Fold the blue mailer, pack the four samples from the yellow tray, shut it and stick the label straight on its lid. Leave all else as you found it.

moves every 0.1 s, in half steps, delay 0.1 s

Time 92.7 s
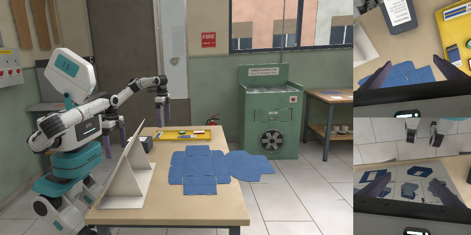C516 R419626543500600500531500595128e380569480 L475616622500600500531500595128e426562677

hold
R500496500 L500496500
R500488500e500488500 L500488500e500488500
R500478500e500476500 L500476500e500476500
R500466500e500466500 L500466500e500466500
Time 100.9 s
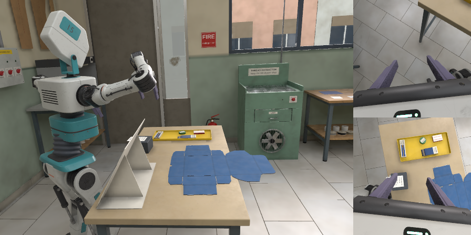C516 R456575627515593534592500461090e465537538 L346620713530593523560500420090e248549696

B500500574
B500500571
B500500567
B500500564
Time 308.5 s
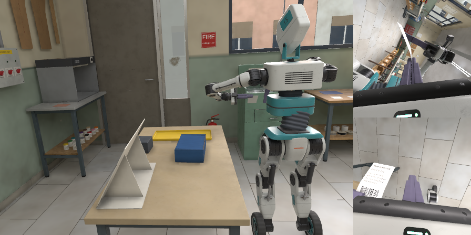C516 R678625767479598502597521490000e760546741 L650607757599500490506418557000e559580702

B431500500
B434500501
B436500501
B440500500
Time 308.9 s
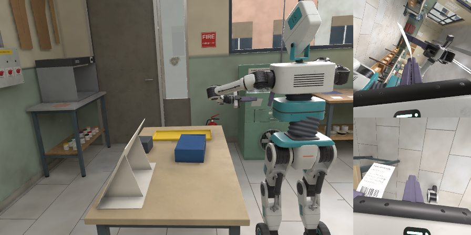C516 R677625738479598502597521490000e759546711 L650607727600500490506418557000e558580672

B444500500
B449500500
B453500500
B459500500
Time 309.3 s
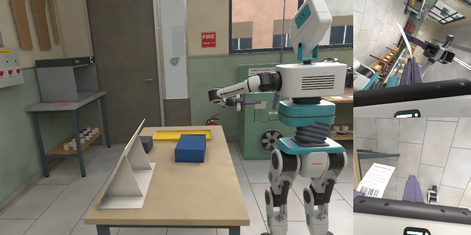C516 R677625714480598502597521490000e759546686 L649607703600500490506418557000e558580647

B465500500
B472500500
B478500500
B485500500
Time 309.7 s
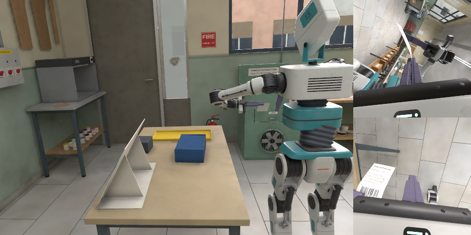C516 R677625699480598502597521490000e759546670 L649607689600500490506418557000e558580631

B492500500
hold
hold
hold
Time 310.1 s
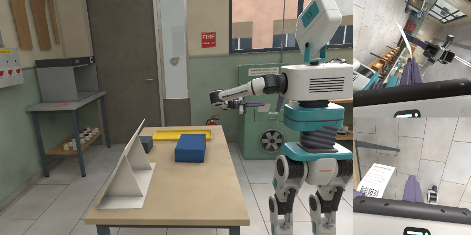C516 R677625696480598502597521490000e759546666 L649607686600500490506418557000e558580626

hold
hold
B500500501
B502500505
B504500511
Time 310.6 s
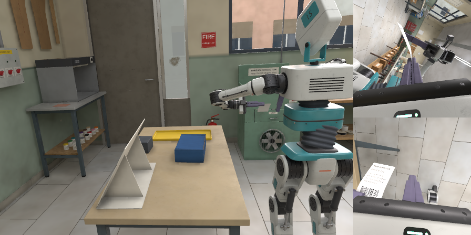C516 R677625696479598502597521490000e759546666 L649607686600500490506418557000e558580627

B506500518
B508500524
L498500500 B510500530
B512501536
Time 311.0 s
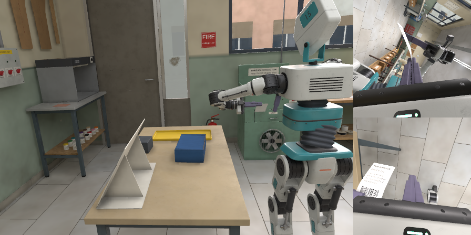C516 R671625698479598501598521495000e754546672 L644607686600500495503418557000e556580623

R498500500 B514501542
B516501547
B517500552
B519501557
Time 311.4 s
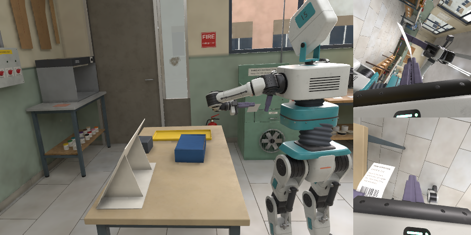C516 R656625702480598498598521507000e742546686 L630607687600500508496418557000e551580612

B521501562
L498500500 B522501566
R498500500 B523501570
L500500498 B524502573
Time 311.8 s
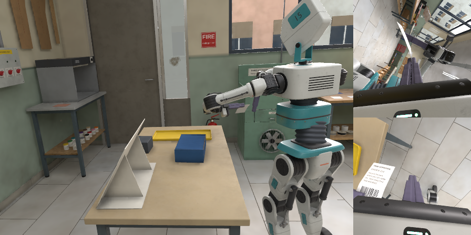C516 R636625703480598495595520523000e720546704 L613607684597500523487418556000e546580596

R498500500 B526502576
B527502578
B527502581
B527502583
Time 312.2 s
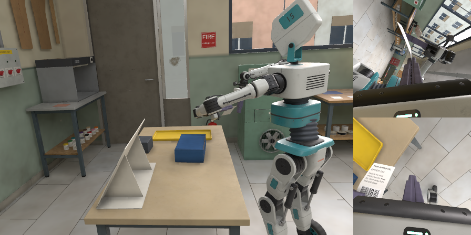C516 R608625700482598491588520544000e689546720 L590607677589500545475418551000e544580575

B528502584
B528502584
B528503584
B528503585
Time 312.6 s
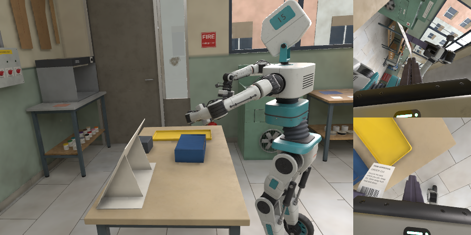C516 R575625688485598486572520567000e652546729 L564607660573501568461418542000e548580552

B528502584
B528502583
B527502581
B526502579
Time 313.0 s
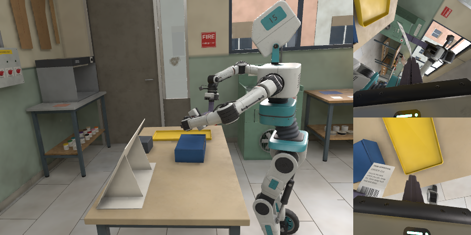C516 R549625669490598482552520583000e613546728 L546607639554501584452418531000e558580531

B525502576
B525501573
B524501570
B522501566
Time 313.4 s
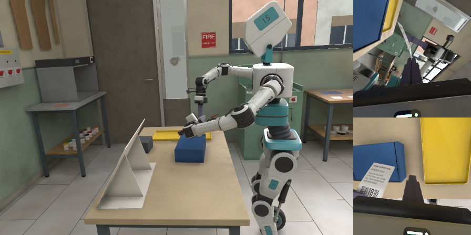C516 R530625646494598481532520593000e579546719 L534607617532500595446418519000e571580514

B520502562
B519501558
B518501553
R500500502 B516501547
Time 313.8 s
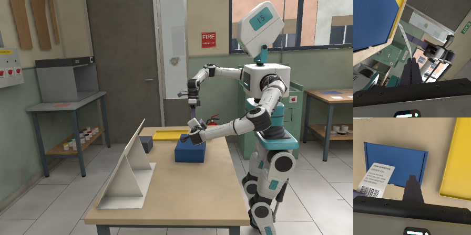C516 R520625625498598480513520597000e553546705 L529607597514500599443418508000e585580503

B514501542
B512500536
L500500502 B510500530
R500500502 B508500524
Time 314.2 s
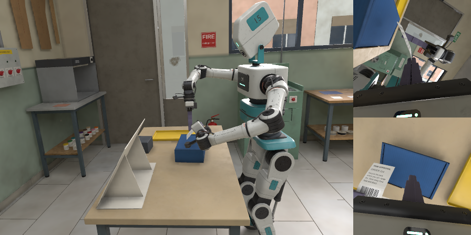C516 R514625609500598480501520598000e537546694 L528607582501500600443418501000e595580497

B506500519
B504500512
R500500502 L500498502 B502500506
hold
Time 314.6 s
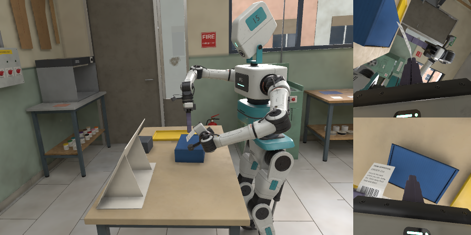C516 R513625602501598480495520598000e531546688 L528607576495500600443418497000e600580495

hold
L500500500
hold
hold
R497502528500506500500 L495506522500504500500
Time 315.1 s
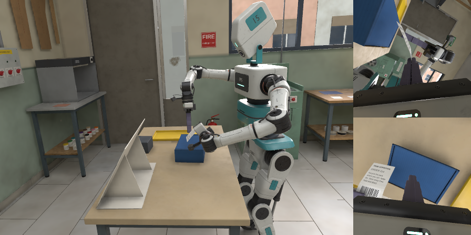C516 R513625602501598479495521598000e530546688 L528607576495500600443418497000e600580495

R493504558500514500500 L488512547500510500500
R488506585500520500500 L484516569500514500500
R486508597500522500500 L480520580500514500500
R489508589500520500500 L480522584500516500500
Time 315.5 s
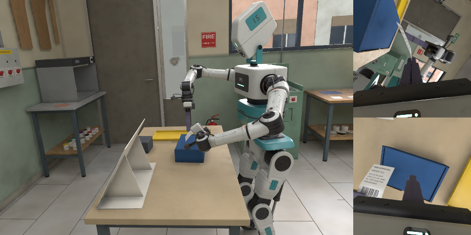C516 R511626613499598479504521598000e532545698 L525609585501500600443418501000e593583499

R492506567500516500500 L480522584500516500500
R495504538 L483518570500514500500
L487514553500510500500
R500500500 L492508529
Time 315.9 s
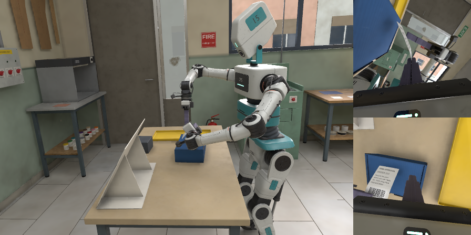C516 R509627628497598479515521597000e535546712 L521614603513500599443418507000e579589511

L499504510498500500500
hold
hold
hold
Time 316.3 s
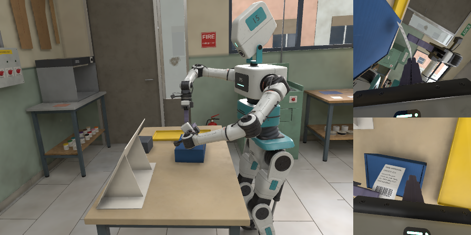C516 R509627628497598479515521597000e535546712 L520615606515500599443418509000e576590514

hold
L498506486
L495514475500502500500
L496524481
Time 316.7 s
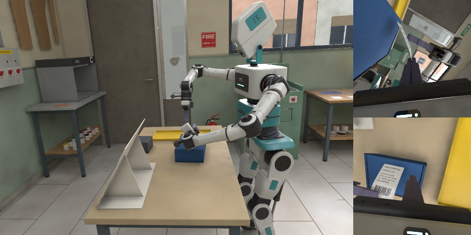C516 R509627628497598479515521597000e535546711 L520616604515501599443418509000e577590514

R499502496 L503534494
R496506479 L514542498
R495510461500502500500 L523542497500500498500
R491514442 L523542495499500490500
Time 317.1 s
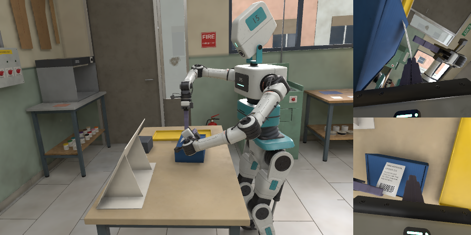C516 R509628625497598479515521597000e535546710 L522623603516500599443418509000e577593516

R489518428 L519538496496500479500
R487520422 L512530499496500469500
R489520426e489510426 L504522500494500463500e491496507
R492528447 L498514500494500465500e487494506
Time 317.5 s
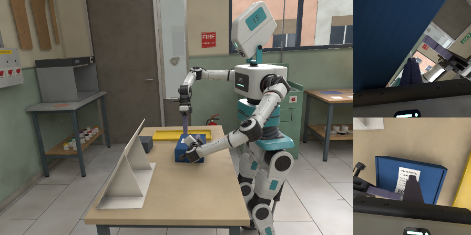C516 R507632610497598480515520597000e531549695 L525631602516500599430430511000e578596516

R494534469 L498508500495500473500
R497532488 L498504500496500485500
R498522498 L500500500499500496513
R500512502
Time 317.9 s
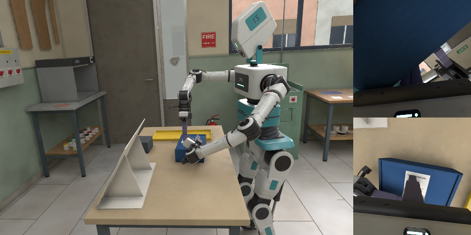C516 R506638604497598480515520597000e530552686 L525632602516500599419443513000e577595517

hold
hold
hold
L498498500
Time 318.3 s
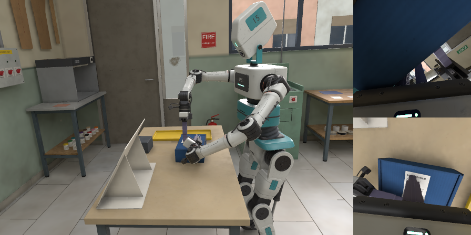C516 R506639604497598479515521597000e530553687 L525632602516500599419443513013e577595517

L498498498
L496498485
L494498469
L492500451
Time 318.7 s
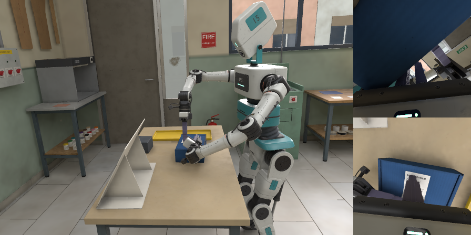C516 R506639604497598479515521597000e530553687 L525632601516500599419443513013e577595517

L489498440500500500540
L488480434500500500540
R500504502 L488458432500502500540
R502492502 L488436432500502500540
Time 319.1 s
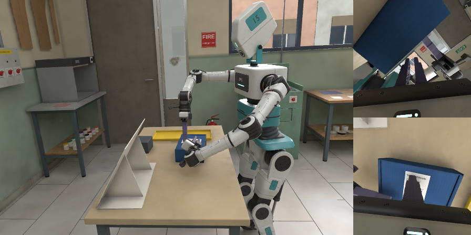C516 R506639604497598479515521597000e530553687 L523630589515500599419442513013e577593515

R510480501 L489424438500500500526
R533474496 L492430449
R551480492 L495446461
R541502493 L496472479
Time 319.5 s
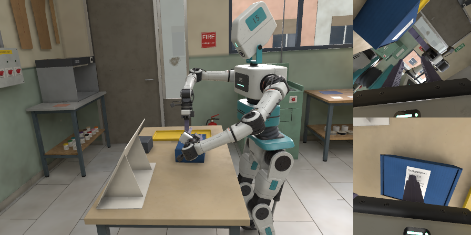C516 R510635603497598479515521597000e530551687 L520614574516501599419442513053e579585509

R521522496 L499492494
R508528497
R504522499
R500512500
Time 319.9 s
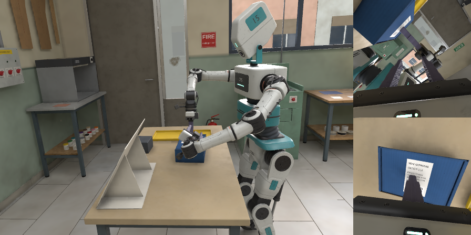C516 R515639602497598479515521597000e530551687 L520612572516500599419442513060e579583508

R500504502
R504492500
R510478499
R531472496
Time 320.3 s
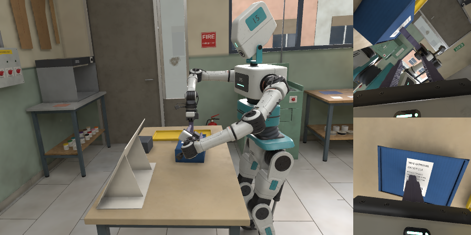C516 R515638602497598480515521597000e530551687 L520612572516500599419442513060e579584508

R551480492
R541502493
R523522495
R510528497
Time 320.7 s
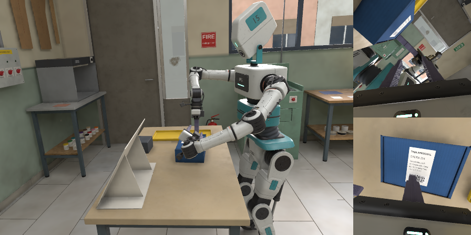C516 R523635601496598479515521597000e530548687 L520612572516500599419442513060e579584508

R502524500
R500514502
R500502500
R500484502e502482502
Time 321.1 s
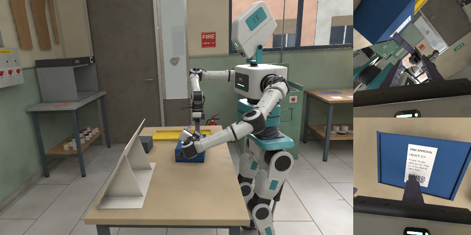C516 R524639601497598479515521597000e530550686 L520612573516500599419442513060e579584508

R501460508500500500540
R506442537500500500540
R511440572500500500540
R514448598500500500540
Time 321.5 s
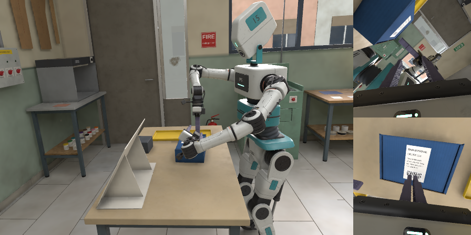C516 R525632604496598479515521597006e531545690 L520612572516500599419442513060e579584508

R517456609500500500533
R518460613
R519460611
R516466597502500498500
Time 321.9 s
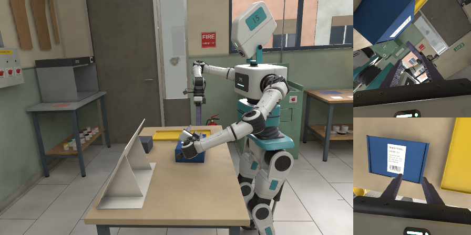C516 R529620630496598479515522596060e538540714 L520612572516500599419442513060e579584508

R513476574e544492566
R507488541
R502496514
hold
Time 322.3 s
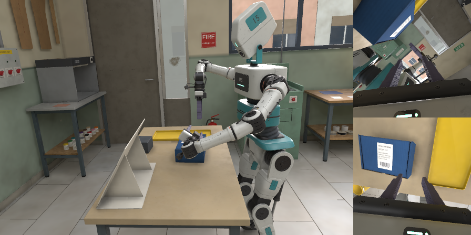C516 R531616643496598479516521596060e547539730 L520612573516500599419442513060e579584508

hold
hold
hold
hold
